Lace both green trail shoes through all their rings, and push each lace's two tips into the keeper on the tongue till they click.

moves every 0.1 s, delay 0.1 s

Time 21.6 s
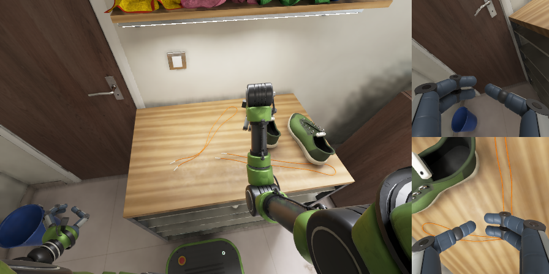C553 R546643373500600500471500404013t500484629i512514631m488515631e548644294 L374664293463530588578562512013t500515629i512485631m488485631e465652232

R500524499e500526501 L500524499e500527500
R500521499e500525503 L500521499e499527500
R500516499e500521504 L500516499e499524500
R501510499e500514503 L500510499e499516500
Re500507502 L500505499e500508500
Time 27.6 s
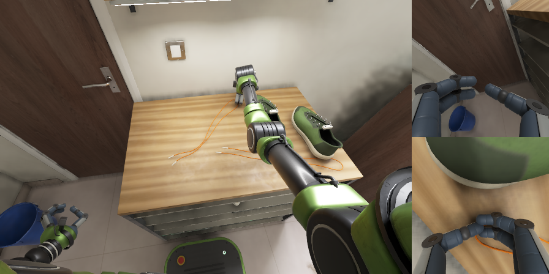C553 R547665436500600500477500403000t500496627i512502628m488503629e547610332 L374662293463530588578562512013t500516629i512485631m488485631e464654232

hold
R500498498
R500493498
R496484494t500508495
R489472487m500493496
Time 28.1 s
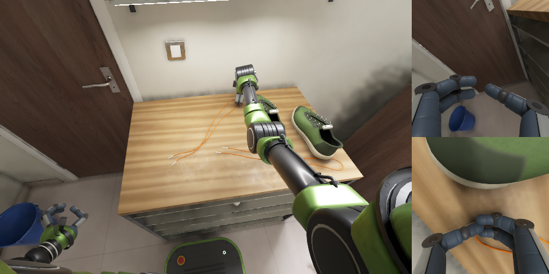C553 R546664435500600500477500403000t500496627i512502628m488503629e547610332 L374662293463530588578562512013t500515629i512485631m488485631e464654232

R481463478
R475456470i500494497
R471453465
R469451462500500500500
R468450459501501500500
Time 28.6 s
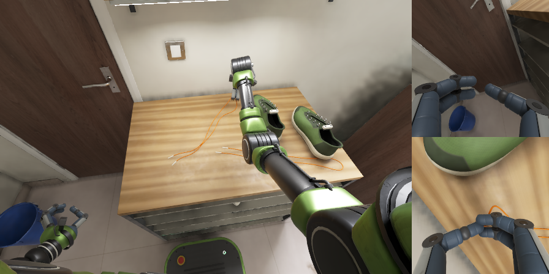C553 R538649426500600501477501403000t500496627i512502629m488503629e544617327 L374662293463530588578562512013t500516629i512485631m488485631e464654232

R467449456502502499500
R466448452504503498500
R465447449506503497500
R465447446508504496500
R465447443510505496500
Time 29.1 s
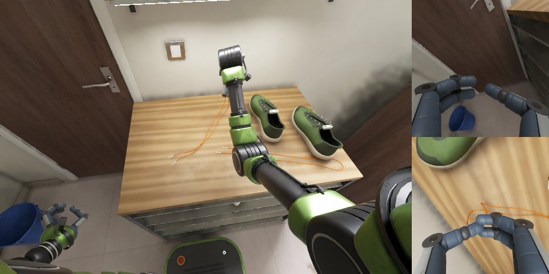C553 R524628408502600507474507404000t500496627i512502629m488503629e536624320 L374662293463530588578562512013t500516629i512485631m488485631e464654232

R465447442511506496500
R465447441511506496500
R465447441511506496500
R465447441512506496500
R465447441512506496500
